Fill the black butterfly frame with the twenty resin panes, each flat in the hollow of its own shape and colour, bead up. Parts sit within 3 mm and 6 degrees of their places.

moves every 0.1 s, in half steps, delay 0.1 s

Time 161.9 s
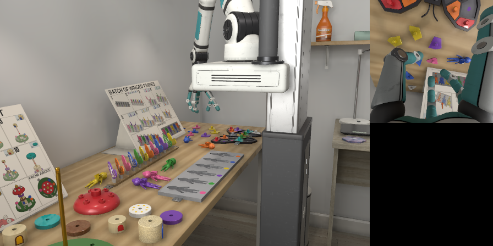C512 R517566652500600500409500460047t500461647i613463629m516522647r484522647l387463629e533415603

R469516501500478500500t500511500m497496500r503496500
R472514502500478500500t500511500m497496500r503496500
R472514502500480502500t500511500
R476512501500482502500t500502499i499500501m498497499r502497499l501500501
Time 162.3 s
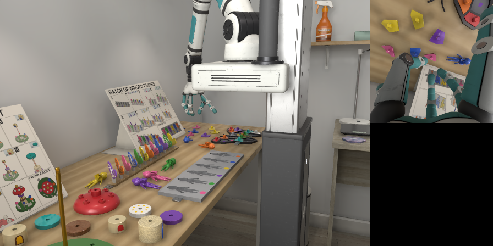C512 R510569653500600500417500445028t500475647i613463629m512517647r488517647l387463629e529418605

R481510498500486500500t500507496i496501504m495493496r505493496l503501503
R487504499502492500500t500502500i500500501m499500500r501500500l501500500
R496500499502496502500t500503499m499498499r501498499
R500500498500498502500t500506497i498501501m497496497r503496497l502501501
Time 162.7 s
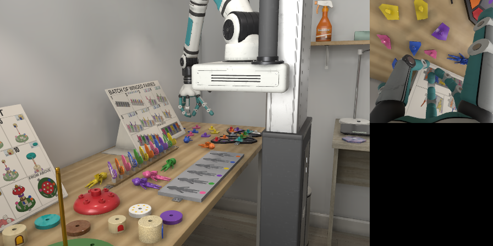C512 R506572653500600500422500437018t500481645i612464630m509513645r491513645l389464631e526420606

Rt500499501i501500499m502502501r498502501l497499497
Rt500498501m501501501r499502501
Rt500502500i502499498m499498500r501499500l497499497
Rt500510495i498500502m495493496r505492496l501500501
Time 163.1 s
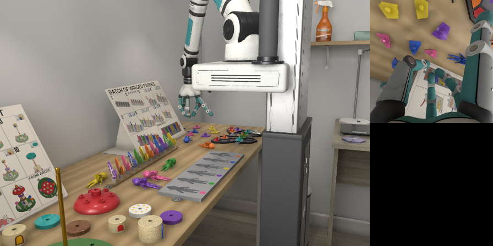C512 R506572653500600500422500437018t500481645i610464632m510513645r490513645l391465633e526421606

Rt500510495i494502505m495493495r505492495l504502504
Rt500496503i504499496m504505502r496505502l494498494
Rl496499496
Rl494498494
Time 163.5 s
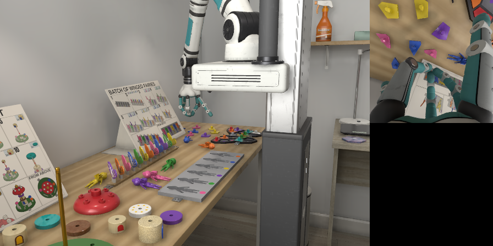C512 R506572653500600500422500437010t500486644i608465633m508510644r492510644l392465633e526421606

R502502500500498500500r498503502
R502536500500492500500
R502574498500486500500m500501501
R502572498500482500500
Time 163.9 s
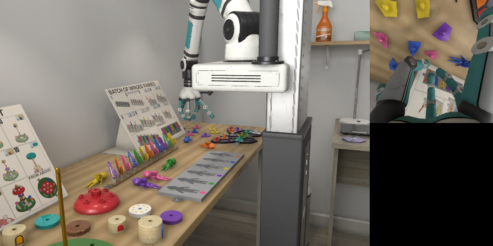C512 R506578653500600500425500434022t500481646i613464629m511515646r488515646l388464629e525423608

R502544498502482500500
R503522497502486500500
R503514495500492500500
hold
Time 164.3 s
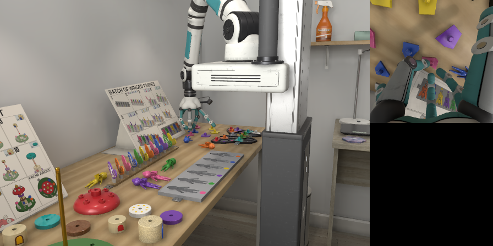C512 R507587653500600500434500425022t500481646i613463629m511516647r488515647l388464629e523431614

hold
hold
R502512500
R502526500t500501500m499498500r501499500
R502524500t500504500m497496500r503496500
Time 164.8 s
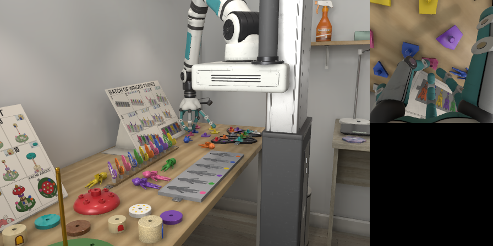C512 R507589653500600500434500425022t500481646i613463629m511516647r488515647l388464629e522433615

R502512500m497496500
R502504498t500505500m496495500r503496500
R502500498t500505500r503496500
Rt500504498i499500501m498497498r503497498l501500501
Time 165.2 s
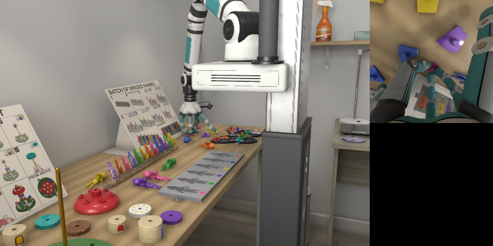C512 R507593653500600500434500425013t500485646i613463629m508511647r491512647l388464629e522436617

Rt500509494i496501504m495493494r506493494l503501503
R502496500t500513491i494502505m492490492r508490492l505502504
R505474497500506500500t500514491i494502505r508490492l506502505
R508452492500516500500i494502505m492490492r508489492l506502505
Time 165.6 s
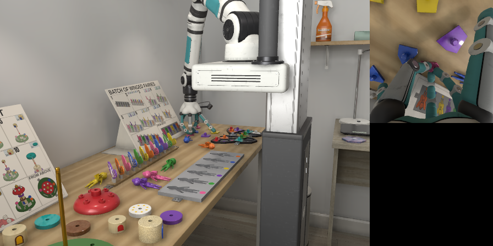C512 R507593653500600500434500425008t500488645i610464632m507509646r492510646l390464631e522436617

R517454486500532500500i494502505l506502505
R526470480500548500500i494502505l506502504
R534486476500562500500t500514491i494502504l506502504
R537494475500572500500i494502504l507502504
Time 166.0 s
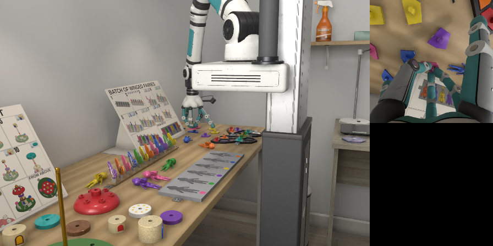C512 R510584650500600500418500443008t500488645i603467638m507509645r492510646l397467637e525428612

R539498473500574500500l507502504
R539498473500574500500i495502503l506502504
R539498473500574500500
R541500472500574500500l505501503
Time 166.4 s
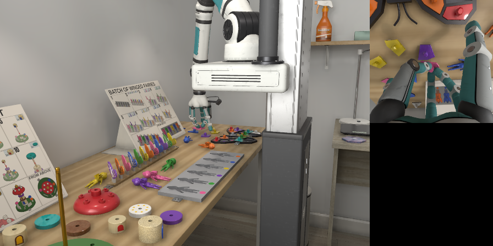C512 R518584645500600500400500495008t500488645i597469642m507509645r492510646l405469642e530425612

R540500470500574500500i497501501l505502503
R538498471500574500500
R539498473500572500500i497501501
R539498473500572500500i497501501
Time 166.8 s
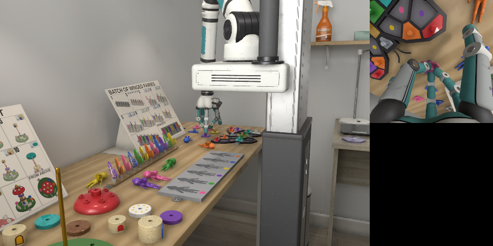C512 R527584639500600500414500550008t500488645i592470644m507509645r492510646l410471645e534423611

R539498473500574500500
R539498473500574500500
R539500473500574500500
R539500473500574500500
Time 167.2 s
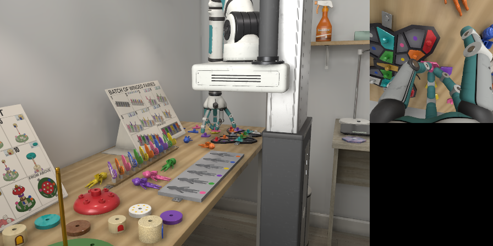C512 R536584633500600500454500589008t500488645i590471645m507509645r492510646l411471645e540421611

R539498473500574500500
R539498473500574500500
R538500471500574500500
R537500473500572498500
